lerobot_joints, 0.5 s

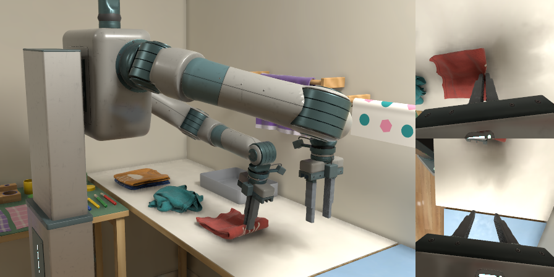R joints 65 67 -85 112 75 -77 -44, 500 -410 152, 0 0 -100, 100 0 0, 56. L joints 57 -10 -94 76 58 -97 89, 457 -150 46, 0 22 -98, 0 -98 -22, 7. Torso joints 817. Base. Camera -459 -1278 631, 54 82 -20, 83 -55 1
{"right_j1.pos": 65.5, "right_j2.pos": 67.4, "right_j3.pos": -84.8, "right_j4.pos": 112.4, "right_j5.pos": 74.6, "right_j6.pos": -77.5, "right_j7.pos": -43.7, "right_grip.pos": 44, "left_j1.pos": 57.3, "left_j2.pos": -10.4, "left_j3.pos": -93.6, "left_j4.pos": 76.0, "left_j5.pos": 57.6, "left_j6.pos": -97.5, "left_j7.pos": 88.9, "left_grip.pos": 5, "t1.pos": 817.4, "forward.pos": 0.0, "left.pos": 0.0, "turn_left.pos": 0.0}

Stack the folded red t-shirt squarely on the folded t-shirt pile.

{"right_j1.pos": 65.5, "right_j2.pos": 67.4, "right_j3.pos": -84.8, "right_j4.pos": 112.4, "right_j5.pos": 74.6, "right_j6.pos": -77.5, "right_j7.pos": -43.7, "right_grip.pos": 44, "left_j1.pos": 59.9, "left_j2.pos": -7.2, "left_j3.pos": -90.1, "left_j4.pos": 84.5, "left_j5.pos": 60.2, "left_j6.pos": -101.8, "left_j7.pos": 91.4, "left_grip.pos": 6, "t1.pos": 817.4, "forward.pos": 0.0, "left.pos": -0.1, "turn_left.pos": 0.0}
